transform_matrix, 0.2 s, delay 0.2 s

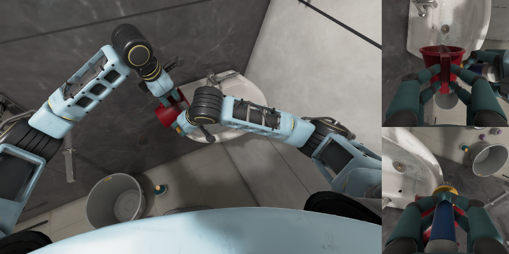R 419 -23 1020, 37 21 -91, -59 81 -5, 0, tips 19 -5 127, 19 5 129, -19 12 129, -19 -15 130. L 487 15 1090, 17 -27 -95, -92 -39 -5, 11, tips 19 13 131, 19 -14 131, -19 -14 131, -19 13 130. Base. Camera 122 -8 1505, 51 -6 -86, -12 -99 0
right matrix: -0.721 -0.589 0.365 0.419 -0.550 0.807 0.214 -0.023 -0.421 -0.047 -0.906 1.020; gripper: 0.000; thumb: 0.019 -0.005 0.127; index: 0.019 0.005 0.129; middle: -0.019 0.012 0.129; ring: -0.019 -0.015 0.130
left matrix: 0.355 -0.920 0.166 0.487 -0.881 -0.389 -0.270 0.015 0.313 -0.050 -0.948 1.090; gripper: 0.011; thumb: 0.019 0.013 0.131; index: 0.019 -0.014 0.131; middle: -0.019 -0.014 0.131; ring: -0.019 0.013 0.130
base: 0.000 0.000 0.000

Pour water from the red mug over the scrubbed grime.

right matrix: -0.720 -0.588 0.368 0.433 -0.549 0.808 0.214 -0.023 -0.423 -0.048 -0.905 1.019; thumb: 0.018 0.011 0.118; index: 0.019 -0.024 0.108; middle: -0.019 -0.021 0.108; ring: -0.019 0.020 0.108
left matrix: 0.366 -0.921 0.131 0.503 -0.899 -0.386 -0.206 0.008 0.240 -0.043 -0.970 1.088; gripper: 0.000; thumb: 0.019 -0.013 0.116; index: 0.018 0.025 0.103; middle: -0.020 0.025 0.104; ring: -0.019 -0.026 0.101
